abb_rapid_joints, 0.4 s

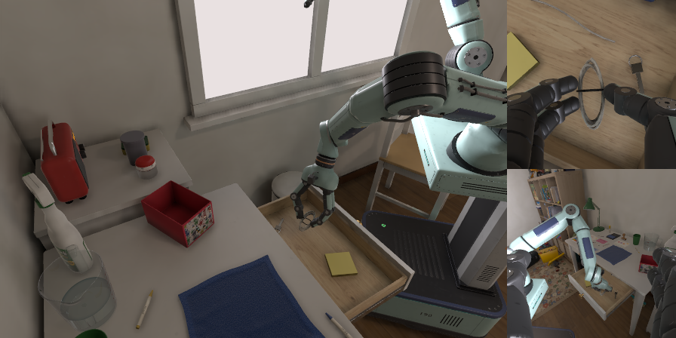R joints -2 20 -7 86 20 114 -47, 548 -87 644, -14 97 -21, 98 10 -16, 152, tips 0 -92 177, 15 90 178, -15 90 178. L joints 33 54 33 121 97 -77 84, 524 343 66, 14 39 -91, 95 -31 2, 31, tips 0 27 176, 15 -27 178, -15 -27 178. Torso joints 460. Camera 491 1065 787, 23 -77 -60, -96 -27 -2
T_ROB_R: MoveAbsJ [-1.9,20.5,-6.9,86.0,20.0,113.9,-46.6], vmax, fine, tool0;
T_ROB_R: g_MoveTo 152.3;
T_ROB_R: Set_thumb [0.0,-91.8,176.7];
T_ROB_R: Set_index [15.2,90.1,178.2];
T_ROB_R: Set_middle [-15.2,90.1,178.2];
T_ROB_L: MoveAbsJ [33.4,54.5,32.5,121.4,97.3,-77.4,83.7], vmax, fine, tool0;
T_ROB_L: g_MoveTo 31.0;
T_ROB_L: Set_thumb [0.0,27.0,176.2];
T_ROB_L: Set_index [15.2,-26.5,177.8];
T_ROB_L: Set_middle [-15.2,-26.5,177.8];
Set_torso [460.4];

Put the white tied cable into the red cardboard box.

T_ROB_R: MoveAbsJ [-1.9,20.5,-6.9,86.2,20.1,113.8,-46.7], vmax, fine, tool0;
T_ROB_L: MoveAbsJ [36.1,46.1,37.4,125.6,89.4,-75.4,83.7], vmax, fine, tool0;
T_ROB_L: g_MoveTo 16.4;
T_ROB_L: Set_thumb [0.0,15.4,172.4];
T_ROB_L: Set_index [15.2,-16.9,175.2];
T_ROB_L: Set_middle [-15.2,-16.9,175.2];
Set_torso [461.8];
